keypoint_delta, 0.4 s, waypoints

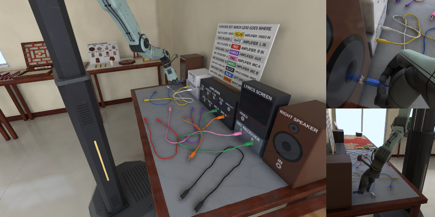R 92 483 1300, 33 83 45, 12 43 -89, 0, tips 20 45 128, 25 64 130, 8 52 80, -13 49 72. Base. Camera 1310, -3 49 87, 100 6 0

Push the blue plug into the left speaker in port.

R518496505499498506501502498t505519489i504481488m500501496r500502496 B500500500
